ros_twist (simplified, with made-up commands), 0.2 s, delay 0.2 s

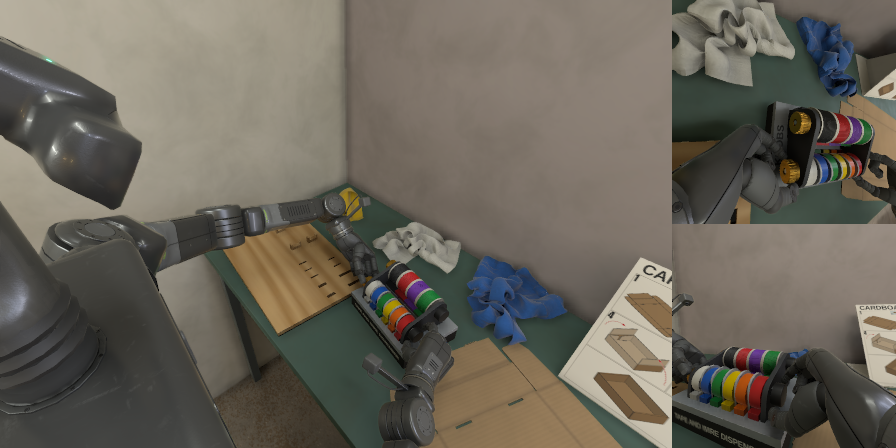R 483 35 79, 45 65 -61, 86 -13 50, 23, tips 15 20 124, 15 73 125, 7 43 74, -10 40 66, -22 40 58. L 516 229 75, -48 -81 -35, -70 10 71, 22, tips 15 -21 124, 15 -72 125, 6 -43 73, -10 -40 64, -21 -38 57. Base. Camera 71 -235 741, 48 64 -60, 79 -61 -3

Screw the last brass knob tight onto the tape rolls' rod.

right_twist: {linear: {x: 0.000, y: 0.000, z: 0.000}, angular: {x: 0.00, y: 0.00, z: 0.00}}
right_gripper: {position: 0.013}
right_thumb: {thumb_x: 0.000, thumb_y: 0.013, thumb_z: 0.000}
right_index: {index_x: 0.000, index_y: -0.016, index_z: 0.001}
right_middle: {middle_x: 0.000, middle_y: 0.000, middle_z: 0.000}
right_ring: {ring_x: 0.000, ring_y: 0.000, ring_z: 0.000}
right_little: {little_x: 0.000, little_y: 0.000, little_z: 0.000}
left_twist: {linear: {x: 0.000, y: 0.000, z: 0.000}, angular: {x: 0.00, y: 0.00, z: 0.00}}
left_gripper: {position: 0.019}
left_thumb: {thumb_x: -0.002, thumb_y: 0.018, thumb_z: 0.000}
left_index: {index_x: 0.001, index_y: 0.016, index_z: 0.000}
left_middle: {middle_x: 0.000, middle_y: 0.000, middle_z: 0.000}
left_ring: {ring_x: 0.000, ring_y: 0.000, ring_z: 0.000}
left_little: {little_x: 0.000, little_y: 0.000, little_z: 0.000}
cmd_vel: {linear: {x: 0.000, y: 0.000}, angular: {z: 0.00}}
